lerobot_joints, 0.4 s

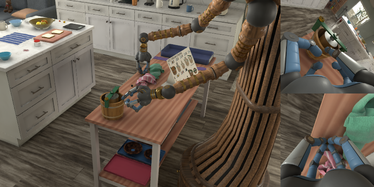R joints 82 48 -91 69 50 -75 -142, 555 -646 677, 0 0 -100, -71 71 0, 12, tips 0 -16 178, 16 0 177, 0 15 177, -15 0 177. L joints 77 -42 -57 93 52 -28 82, 682 -45 787, 92 -25 -31, 30 -8 95, 15, tips 0 0 179, 34 0 132, 0 -34 132, -34 0 132. Torso joints 415. Base. Camera 615 1502 1714, -2 -87 -50, -100 1 2
{"right_j1.pos": 82.0, "right_j2.pos": 47.8, "right_j3.pos": -90.8, "right_j4.pos": 69.0, "right_j5.pos": 49.9, "right_j6.pos": -75.4, "right_j7.pos": -142.3, "right_grip.pos": 6, "right_thumb_x.pos": 0.0, "right_thumb_y.pos": -16.3, "right_thumb_z.pos": 177.7, "right_index_x.pos": 15.6, "right_index_y.pos": 0.0, "right_index_z.pos": 177.0, "right_middle_x.pos": 0.5, "right_middle_y.pos": 15.3, "right_middle_z.pos": 177.0, "right_ring_x.pos": -14.7, "right_ring_y.pos": 0.3, "right_ring_z.pos": 177.1, "left_j1.pos": 76.7, "left_j2.pos": -42.1, "left_j3.pos": -56.7, "left_j4.pos": 92.5, "left_j5.pos": 52.1, "left_j6.pos": -27.9, "left_j7.pos": 81.8, "left_grip.pos": 8, "left_thumb_x.pos": 0.0, "left_thumb_y.pos": -0.1, "left_thumb_z.pos": 178.5, "left_index_x.pos": 33.9, "left_index_y.pos": 0.2, "left_index_z.pos": 132.3, "left_middle_x.pos": 0.0, "left_middle_y.pos": -34.4, "left_middle_z.pos": 131.9, "left_ring_x.pos": -34.3, "left_ring_y.pos": 0.2, "left_ring_z.pos": 132.1, "t1.pos": 415.4, "forward.pos": 0.0, "left.pos": 0.0, "turn_left.pos": 0.0}

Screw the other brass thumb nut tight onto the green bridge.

{"right_j1.pos": 82.3, "right_j2.pos": 47.8, "right_j3.pos": -90.8, "right_j4.pos": 69.5, "right_j5.pos": 49.9, "right_j6.pos": -75.7, "right_j7.pos": -142.1, "right_grip.pos": 18, "right_thumb_x.pos": 0.0, "right_thumb_y.pos": -28.1, "right_thumb_z.pos": 178.7, "right_index_x.pos": 27.7, "right_index_y.pos": 0.0, "right_index_z.pos": 178.4, "right_middle_x.pos": 0.5, "right_middle_y.pos": 27.3, "right_middle_z.pos": 178.4, "right_ring_x.pos": -27.9, "right_ring_y.pos": 0.3, "right_ring_z.pos": 178.5, "left_j1.pos": 76.7, "left_j2.pos": -42.1, "left_j3.pos": -56.6, "left_j4.pos": 92.5, "left_j5.pos": 52.1, "left_j6.pos": -27.9, "left_j7.pos": 81.8, "left_grip.pos": 6, "left_thumb_x.pos": 0.0, "left_thumb_y.pos": -3.3, "left_thumb_z.pos": 176.7, "left_index_x.pos": 33.6, "left_index_y.pos": 0.3, "left_index_z.pos": 132.9, "left_middle_x.pos": 0.1, "left_middle_y.pos": -34.5, "left_middle_z.pos": 131.8, "left_ring_x.pos": -34.4, "left_ring_y.pos": 0.2, "left_ring_z.pos": 132.0, "t1.pos": 415.3, "forward.pos": 0.1, "left.pos": 0.2, "turn_left.pos": 0.0}
